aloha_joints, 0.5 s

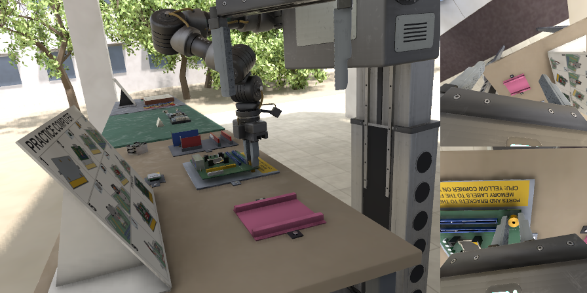R joints 87 6 -126 132 -64 -26 -153, 298 -120 39, 0 0 -100, -7 100 0, 20. L joints 127 44 -126 103 -75 23 7, 510 370 304, 0 0 -100, 69 -73 0, 110. Torso joints 778. Base. Camera 704 663 334, -36 -90 -26, -91 40 -11
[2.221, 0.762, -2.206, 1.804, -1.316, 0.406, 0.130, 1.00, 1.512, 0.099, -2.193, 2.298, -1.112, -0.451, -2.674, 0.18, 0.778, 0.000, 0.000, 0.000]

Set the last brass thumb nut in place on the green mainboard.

[2.220, 0.760, -2.206, 1.802, -1.316, 0.407, 0.130, 1.00, 1.497, 0.101, -2.199, 2.282, -1.109, -0.458, -2.690, 0.00, 0.778, 0.000, 0.000, 0.000]
